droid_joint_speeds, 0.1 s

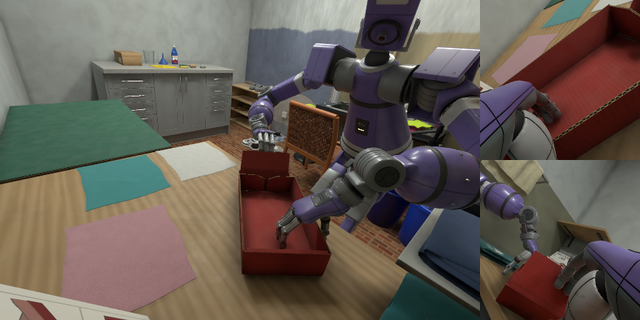R joints 40 61 -40 120 -15 12 65, 449 -85 70, 43 63 -65, 37 53 76, 43, tips 15 18 124, 21 76 125, 4 76 125, -12 77 121. L joints 84 51 -61 98 64 -57 8, 568 185 19, -2 1 -100, -83 56 2, 85, tips 15 3 124, 21 -97 125, 4 -97 126, -13 -97 122. Torso joints 373. Base. Camera 936 391 406, -54 -70 -46, -81 58 8

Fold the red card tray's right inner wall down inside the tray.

[0.52, -0.08, -0.47, -0.03, -0.09, -0.23, 0.17, 0.54, 0.000, 0.000, 0.000, 0.000, 0.000, 0.000, 0.000, 0.000, 0.000, 0.000, 0.000, 0.000, 0.00, 0.00, 0.00, 0.01, -0.01, 0.00, 0.01, 0.11, 0.000, 0.000, 0.000, 0.000, 0.000, 0.000, 0.000, 0.000, 0.000, 0.000, 0.000, 0.000, 0.000, 0.000, 0.000, 0.00]
